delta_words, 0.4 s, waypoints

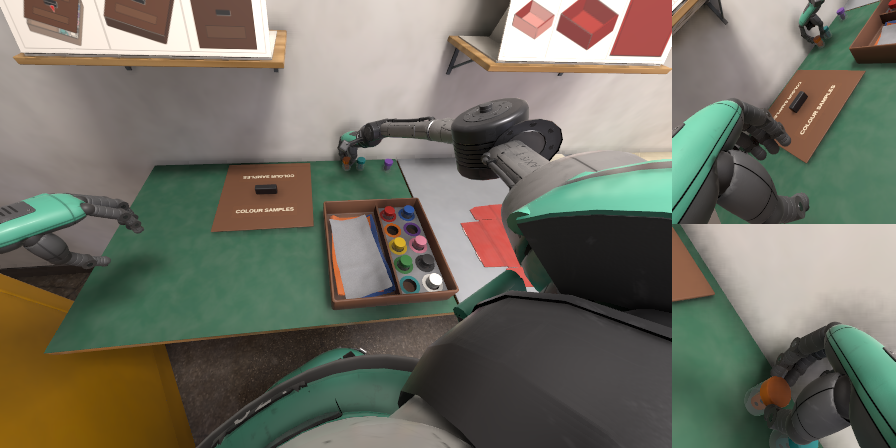R 67 512 695, 1 99 16, -54 -13 83, 25, tips 14 27 124, 24 66 126, 7 66 125, -10 40 60, -21 40 55. L -348 332 200, 11 97 21, -44 24 -87, 50, tips 15 -14 124, 21 -79 126, 4 -79 125, -13 -79 122, -28 -82 109. Base. Head -30 48. Camera 559, 4 79 61, 100 -5 0

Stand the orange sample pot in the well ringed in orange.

R right 1 up 21 ccw 1 close 15t501512497i499492498m500495498r500501497l500500498 L right 0 cw 1 open 1t500500500i500500500m500500500r500500500l500500500 B500500501 E501500
